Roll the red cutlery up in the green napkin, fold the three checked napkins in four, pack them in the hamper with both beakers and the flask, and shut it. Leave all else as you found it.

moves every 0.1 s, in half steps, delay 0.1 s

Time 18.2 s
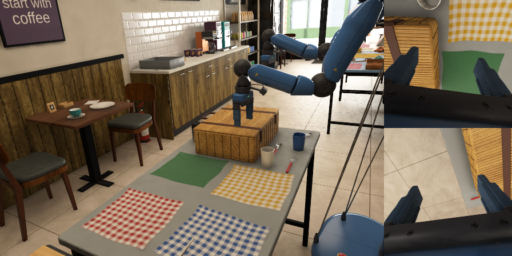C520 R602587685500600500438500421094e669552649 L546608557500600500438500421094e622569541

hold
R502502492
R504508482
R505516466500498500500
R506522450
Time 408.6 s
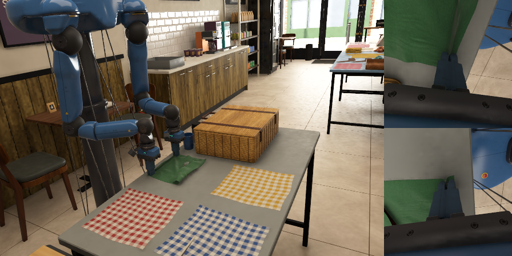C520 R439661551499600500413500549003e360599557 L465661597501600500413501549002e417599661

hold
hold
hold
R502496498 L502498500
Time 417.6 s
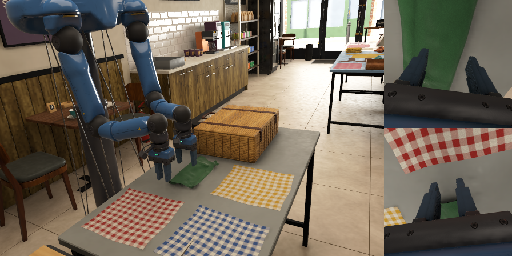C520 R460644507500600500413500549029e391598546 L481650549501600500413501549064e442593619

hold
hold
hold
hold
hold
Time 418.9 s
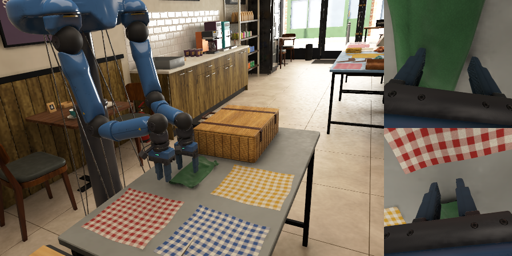C520 R460644507500600500413500549029e391598546 L482658549500600500413500549072e443593618

L500516500
L500512500
L500506500
L500502500
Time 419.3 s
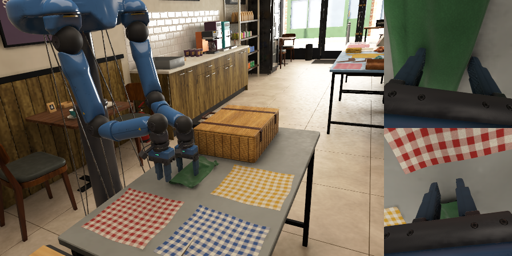C520 R460644507500600500413500549029e391598546 L482662549500600500413500549072e443592618

hold
hold
L500502500500500500492
hold
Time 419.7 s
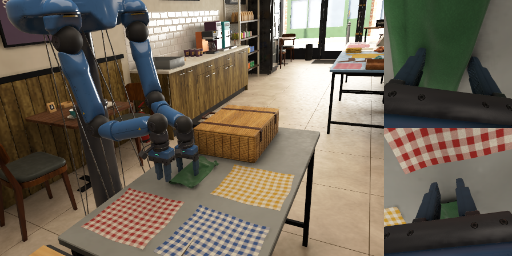C520 R460644507500600500413500549029e391598546 L482662549501600500413501548072e443592618

L498502502500500500492
hold
L500500502500500500495
hold
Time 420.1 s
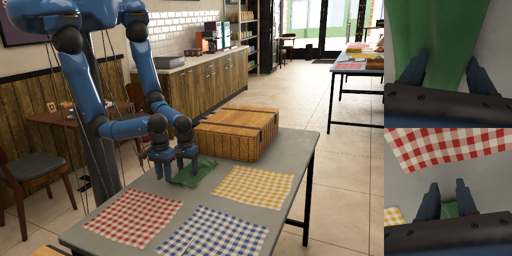C520 R460644507500600500413500549029e391598546 L482662549501600500413501548062e443593619

hold
hold
L500500500500500500492
L498502500
L498502500502500500497
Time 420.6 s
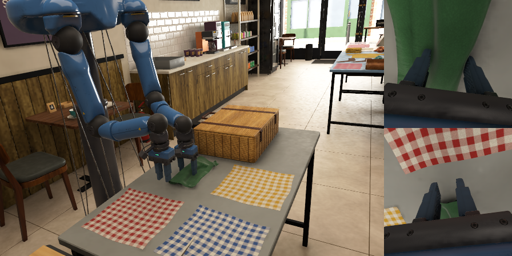C520 R460644507500600500413500549029e391598546 L482662549501600500413501548054e443593619

hold
hold
L498502502500500502493
hold
